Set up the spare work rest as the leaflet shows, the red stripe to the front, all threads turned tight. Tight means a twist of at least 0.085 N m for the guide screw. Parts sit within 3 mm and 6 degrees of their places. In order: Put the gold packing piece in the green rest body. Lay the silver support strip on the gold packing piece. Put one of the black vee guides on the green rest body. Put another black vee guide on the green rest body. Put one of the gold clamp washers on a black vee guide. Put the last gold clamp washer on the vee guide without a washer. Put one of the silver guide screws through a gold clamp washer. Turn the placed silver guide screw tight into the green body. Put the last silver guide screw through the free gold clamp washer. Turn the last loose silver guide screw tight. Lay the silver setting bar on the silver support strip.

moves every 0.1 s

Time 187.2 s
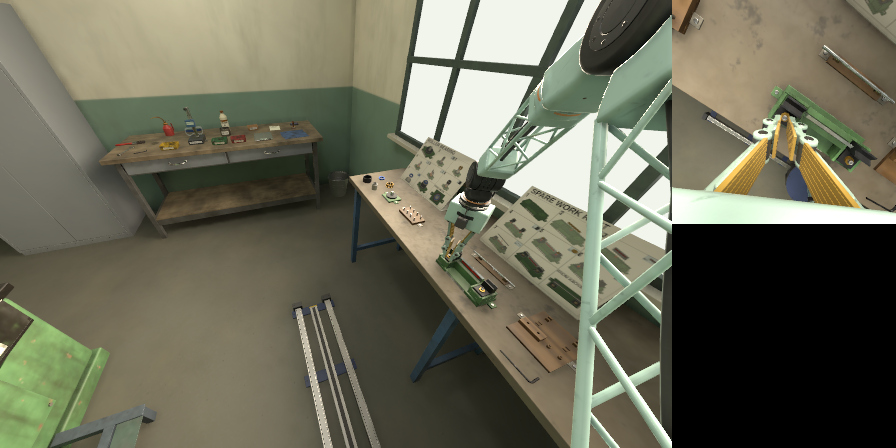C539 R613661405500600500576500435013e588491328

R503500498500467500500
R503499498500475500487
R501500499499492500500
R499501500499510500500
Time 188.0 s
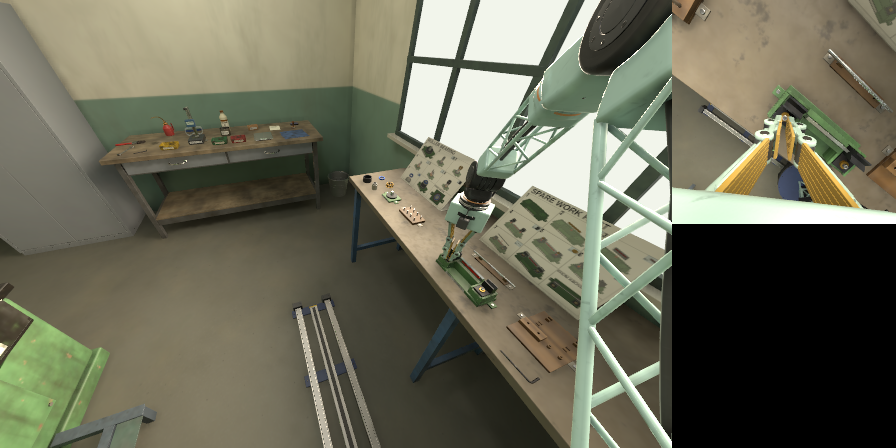C539 R613661405501600500576499435008e588491328

R500501500
hold
hold
R500501500500506500500
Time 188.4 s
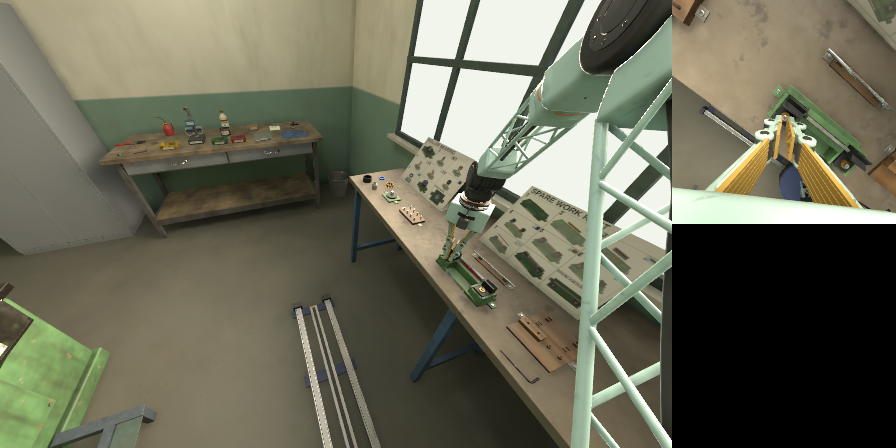C539 R613661405500600500575500434008e588491328

R499501501500514500500
R499501502500519501500
R499501502500519501500
R499501501500514501500
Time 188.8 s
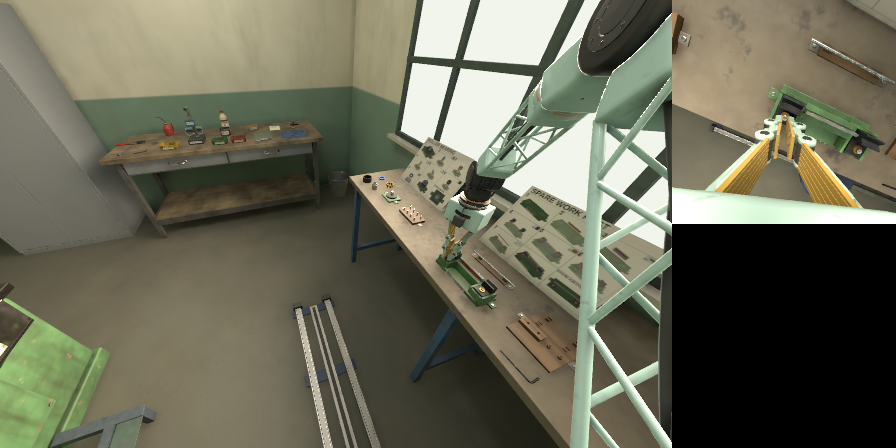C539 R613661405500600500556500417008e588491328

R500501501500506500500
hold
hold
R500501501500508500500
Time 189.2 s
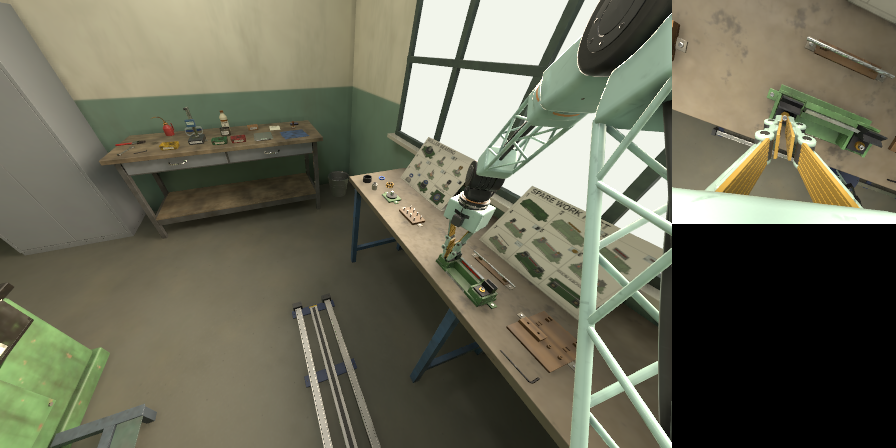C539 R613661405500600500552500415008e588491328

R499501502500516500500
R499501502500519500500
R499501502501518500500
R500501501501511500500
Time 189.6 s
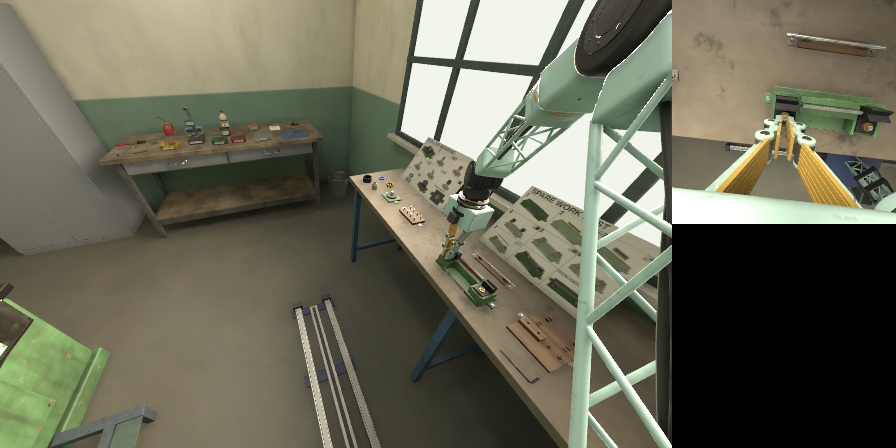C539 R612661406500600500528500404007e588491328

R500501501500504500500
hold
hold
R500501501500512500500
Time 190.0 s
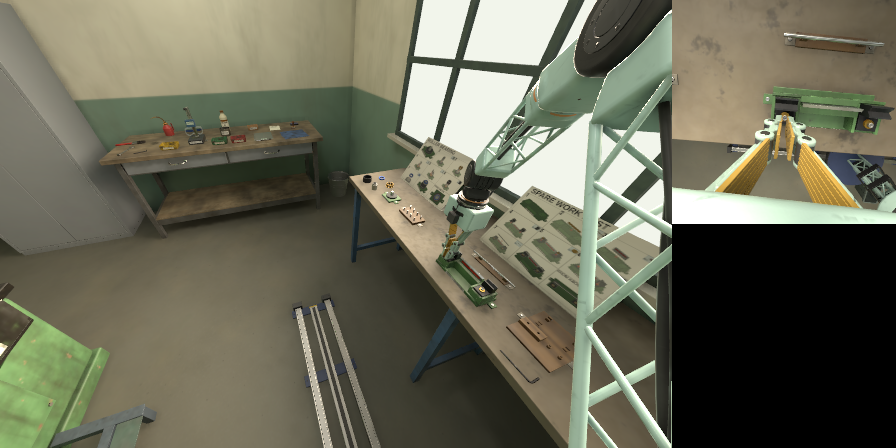C539 R612661406500600500527500404007e588491328

R500501503500524500500
R500501503500528500500
R500501503501526501500
R500501502501516501500
